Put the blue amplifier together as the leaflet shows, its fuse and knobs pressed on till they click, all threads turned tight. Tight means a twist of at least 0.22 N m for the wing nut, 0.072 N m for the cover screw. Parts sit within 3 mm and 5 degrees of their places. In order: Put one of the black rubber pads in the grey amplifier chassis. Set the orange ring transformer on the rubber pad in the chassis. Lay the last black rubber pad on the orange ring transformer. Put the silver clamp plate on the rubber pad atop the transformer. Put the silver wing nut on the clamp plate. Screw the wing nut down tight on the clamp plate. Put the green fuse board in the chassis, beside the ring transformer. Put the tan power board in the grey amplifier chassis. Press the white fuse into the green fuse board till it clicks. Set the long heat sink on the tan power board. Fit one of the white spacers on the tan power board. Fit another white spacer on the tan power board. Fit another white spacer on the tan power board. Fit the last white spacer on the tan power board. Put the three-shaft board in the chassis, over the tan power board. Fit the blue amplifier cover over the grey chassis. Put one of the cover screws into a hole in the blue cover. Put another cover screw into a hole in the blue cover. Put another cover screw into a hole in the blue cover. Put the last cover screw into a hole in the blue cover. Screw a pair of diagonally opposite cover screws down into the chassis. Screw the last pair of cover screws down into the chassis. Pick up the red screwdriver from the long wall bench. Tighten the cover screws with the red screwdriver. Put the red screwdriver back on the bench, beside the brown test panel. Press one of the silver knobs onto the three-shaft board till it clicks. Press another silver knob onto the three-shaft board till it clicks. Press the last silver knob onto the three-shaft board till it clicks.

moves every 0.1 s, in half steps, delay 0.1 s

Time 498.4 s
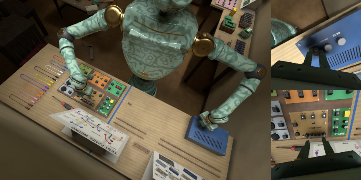C563 R439727345500600500595500469041e414661411 L636737305500600500539500408021e671640351

L500494500
L500492500
hold
hold
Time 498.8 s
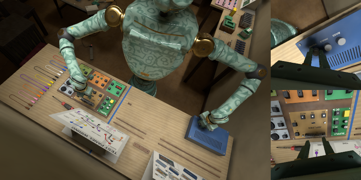C563 R439727345499600500595501469041e414661411 L636737305500600501539501408021e671640351

L500494500500500498519
hold
hold
hold
hold
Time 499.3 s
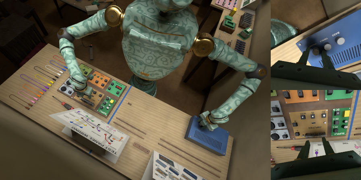C563 R439727345499600500595501469041e414661411 L636736305501600501539500408040e671640351

hold
L500488502
L500468502
L511448498
L530436491
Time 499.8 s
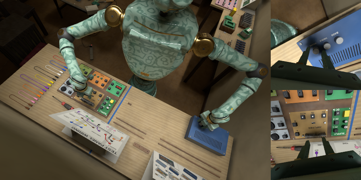C563 R439727345499600500595501469041e414661411 L636732305501600501539500408040e672635353

L549440486
L562454480
L560470480
L549482484
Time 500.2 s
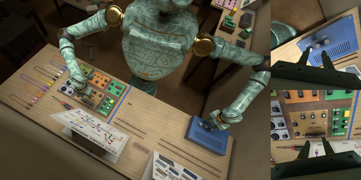C563 R439727345499600500595501469041e414661411 L647721301501600501539500408040e674626356

L530490491
L513494496
L504498499500500500500
hold
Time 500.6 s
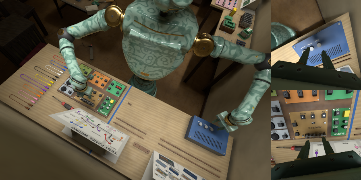C563 R439727345499600500595501469041e414661411 L652719299501600501539501408040e674625356

hold
hold
hold
hold
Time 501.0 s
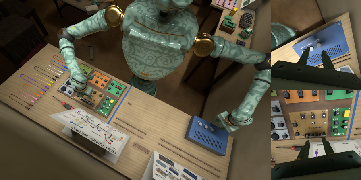C563 R439727345499600500595501469041e414661411 L652719299500600501539501408040e674626356

hold
hold
hold
hold
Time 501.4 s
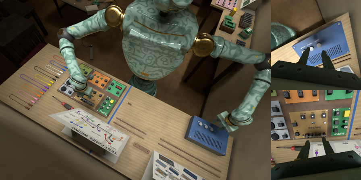C563 R439727345499600500595501469041e414661411 L652719299500600501539501408040e674626356

done
